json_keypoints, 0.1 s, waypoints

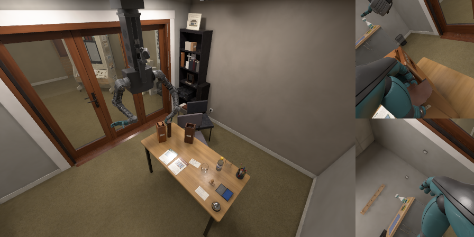R 234 -472 427, 57 -82 2, -82 -57 1, 96, tips 15 -31 111, 21 124 112, 4 124 113, -13 125 109. L 377 140 261, 0 -1 -100, 33 94 0, 43, tips 16 -22 124, 21 -80 125, 4 -80 125, -12 -80 121. Base. Camera 1547 -738 1465, -59 52 -62, 66 75 1
{"right": {"points": [165.7, -373.6, 424.1, 281.7, -439.1, 426.2, 186.4, -505.2, 427.1], "thumb": [15.2, -31.0, 111.5], "index": [20.9, 124.0, 112.1], "middle": [4.1, 124.2, 113.2], "ring": [-12.8, 125.1, 109.3]}, "left": {"points": [376.7, 140.9, 381.0, 387.4, 170.2, 260.8, 366.4, 110.3, 261.1], "thumb": [16.3, -21.9, 124.0], "index": [20.8, -80.4, 125.1], "middle": [4.1, -80.3, 125.2], "ring": [-12.4, -80.0, 121.4]}, "base": [0.0, 0.0, 0.000]}

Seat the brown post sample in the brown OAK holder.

{"right": {"points": [165.6, -373.8, 422.9, 281.7, -439.3, 426.2, 186.3, -505.4, 427.1], "thumb": [15.2, -30.9, 111.5], "index": [21.1, 123.8, 111.8], "middle": [3.9, 124.6, 113.0], "ring": [-12.5, 125.6, 109.1]}, "left": {"points": [387.8, 150.5, 434.8, 396.4, 172.1, 314.5, 379.4, 125.7, 315.2], "thumb": [19.2, -63.9, 106.5], "index": [20.4, -54.3, 119.1], "middle": [4.7, -65.2, 121.7], "ring": [-12.6, -74.3, 120.8]}}
